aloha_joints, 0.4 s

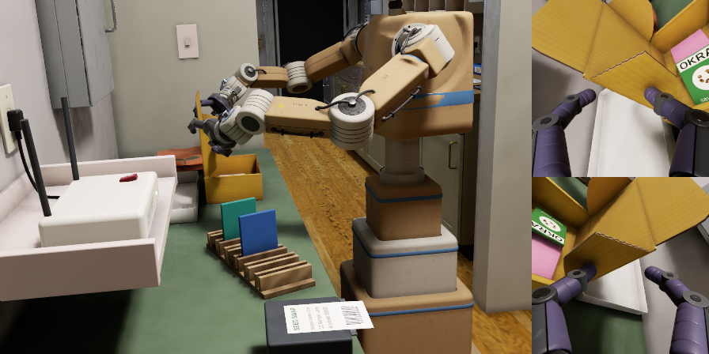R joints 58 38 -49 77 -45 19 89, 558 -121 177, 38 88 -29, 68 -5 73, 55, tips 0 -35 146, 0 36 146. L joints 58 38 -48 76 -47 19 88, 559 126 177, 37 -88 -30, -68 -4 -73, 55, tips 0 36 145, 0 -36 147. Torso joints 466. Base. Camera 493 1617 484, -5 -96 -27, -100 7 -6
[1.011, 0.658, -0.833, 1.320, -0.822, 0.339, 1.537, 0.44, 0.000, 0.036, 0.145, 0.000, -0.036, 0.147, 1.011, 0.661, -0.853, 1.339, -0.791, 0.333, 1.559, 0.43, 0.000, -0.035, 0.146, 0.000, 0.036, 0.146, 0.466, 0.000, 0.000, 0.000]

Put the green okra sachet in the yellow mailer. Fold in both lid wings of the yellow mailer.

[1.304, 0.536, -1.070, 1.036, -1.028, 0.476, 1.356, 0.44, 0.000, 0.036, 0.146, 0.000, -0.036, 0.147, 1.313, 0.533, -1.093, 1.045, -1.007, 0.479, 1.372, 0.44, 0.000, -0.035, 0.146, 0.000, 0.036, 0.146, 0.466, 0.000, 0.000, 0.000]
